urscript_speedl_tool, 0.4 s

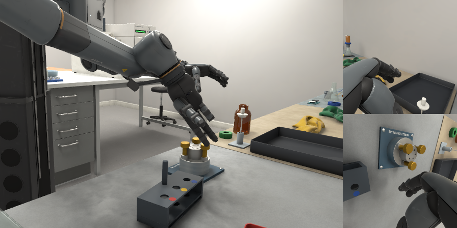R 84 178 647, 54 57 -61, 30 55 78, 96, tips 17 -13 122, 29 106 123, 6 107 125, -13 40 67. L 163 122 1129, 45 64 -62, -89 32 -32, 96, tips 17 13 122, 29 -106 123, 6 -107 125, -18 -107 121. Base. Camera 337, 1 21 98, 100 -4 0

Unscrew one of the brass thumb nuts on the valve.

speedl(in_tool([-0.021, 0.134, -0.111, -0.44, 1.28, 1.18]), a=5) # right
rq_move(0) # right
set_thumb([0.000, 0.000, 0.000]) # right
set_index([0.000, 0.000, 0.000]) # right
set_middle([0.000, 0.000, 0.000]) # right
set_ring([0.000, 0.000, 0.000]) # right
speedl(in_tool([0.000, 0.000, 0.000, 0.00, 0.00, 0.00]), a=5) # left
rq_move(0) # left
set_thumb([0.000, 0.000, 0.000]) # left
set_index([0.000, 0.000, 0.000]) # left
set_middle([0.000, 0.000, 0.000]) # left
set_ring([0.000, 0.000, 0.000]) # left
set_base([0.000, 0.000, 0.000])
